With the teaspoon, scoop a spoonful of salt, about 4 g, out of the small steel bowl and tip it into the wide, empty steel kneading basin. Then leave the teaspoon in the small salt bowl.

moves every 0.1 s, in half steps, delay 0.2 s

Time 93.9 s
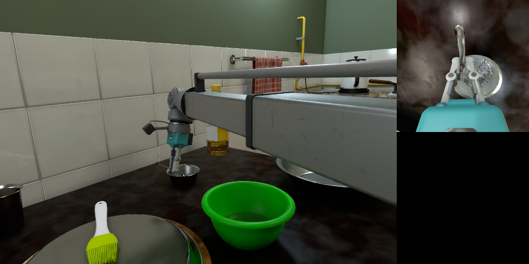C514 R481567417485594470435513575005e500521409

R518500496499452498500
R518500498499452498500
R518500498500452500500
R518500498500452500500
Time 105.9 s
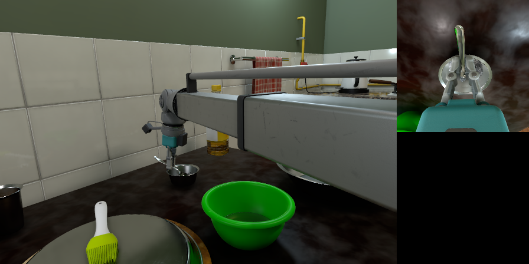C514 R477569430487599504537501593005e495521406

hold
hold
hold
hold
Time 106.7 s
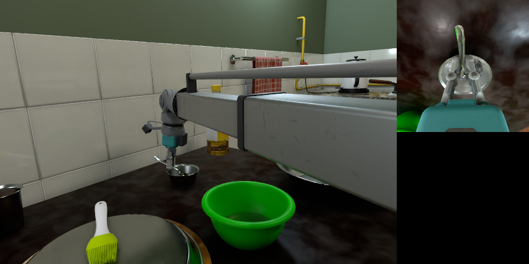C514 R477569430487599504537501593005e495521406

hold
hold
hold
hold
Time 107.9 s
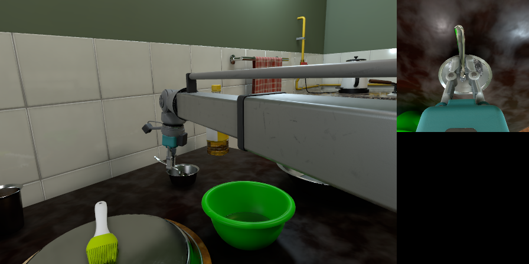C514 R477569430487599504537501593005e495521406

R500500500500500500540
R500500500500500500540
R500500500500500500540
R500500500500500500540
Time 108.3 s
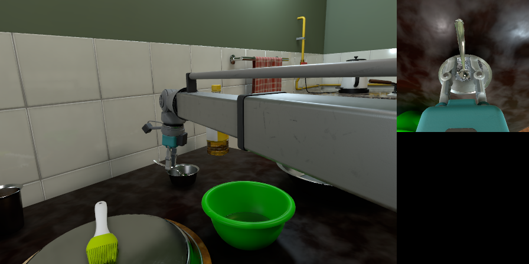C514 R477569430487599504537501593025e495521406

R500500500500500500536
hold
hold
hold
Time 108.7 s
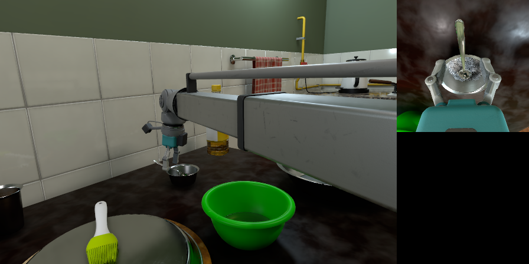C514 R477569430487599504537501593060e495521406

hold
hold
hold
hold
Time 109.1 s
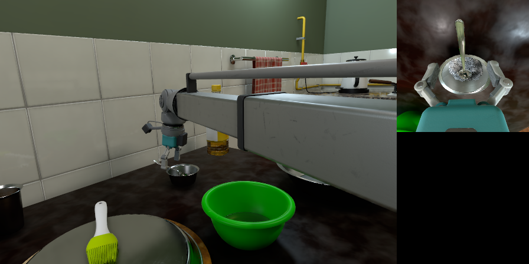C514 R477569430487599504537501593070e495521406

hold
hold
R500496500
R500486500e500486500
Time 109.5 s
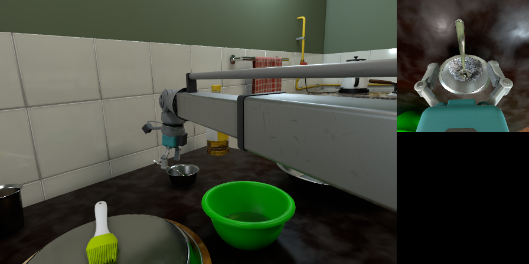C514 R477569430487599504537501593070e495521406

R500470500e500472500
R500456500e500460500
R500446500e502456499
R500442500e504456499
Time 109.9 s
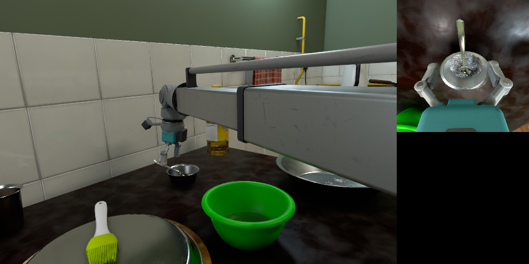C514 R477563430487599504537501593070e495515406

R500442500e501456497
R500442500e501456497
R500442500e499456498
R500444500e499456498
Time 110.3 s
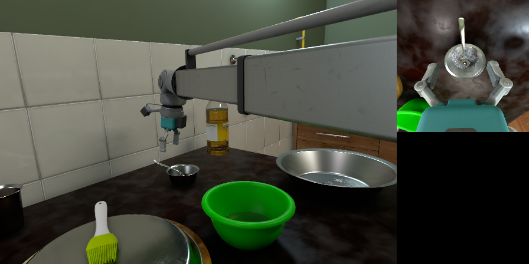C514 R477553430486599504537502593070e495505406

R502444499e499456498
R500444500e499456498
R500452500e498456501
R500466500e497466499
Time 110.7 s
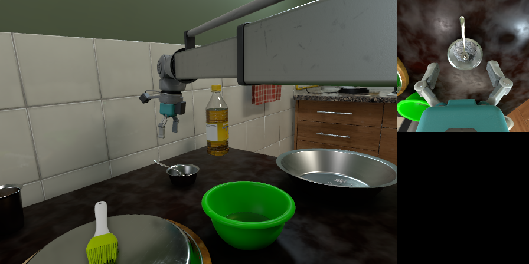C514 R477543430486599504537501593070e495495406

hold
R500498500
hold
hold
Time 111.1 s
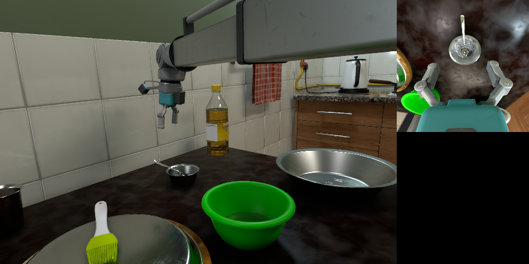C514 R477539430487599504537501593070e495490406

hold
hold
hold
hold
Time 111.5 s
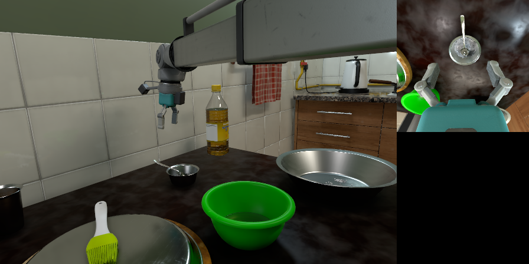C514 R477539430487599504537501593070e495490406

hold
hold
hold
hold
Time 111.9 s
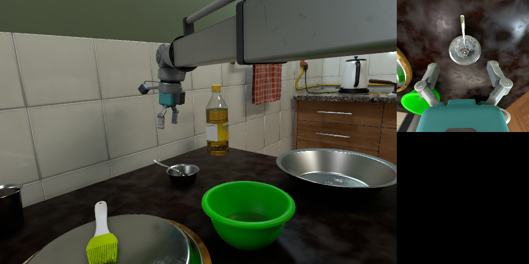C514 R477539430487599504537501593070e495490406

hold
hold
hold
hold
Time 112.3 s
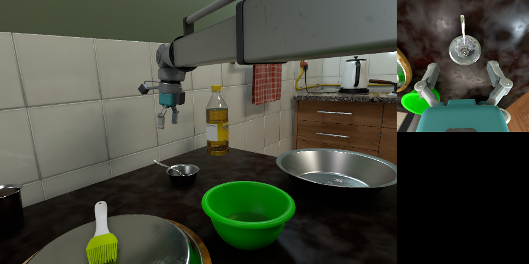C514 R477539430487599504537501593070e495490406

hold
hold
hold
hold
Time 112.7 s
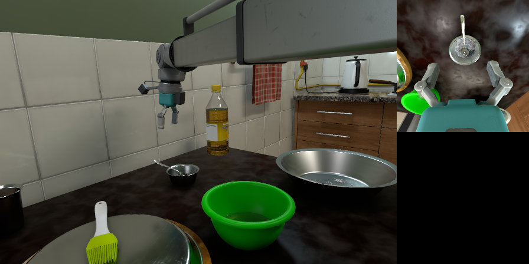C514 R477539430487599504537501593070e495490406

hold
hold
hold
hold
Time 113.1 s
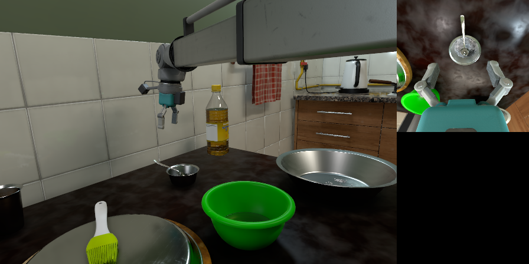C514 R477539430487599504537501593070e495490406

done
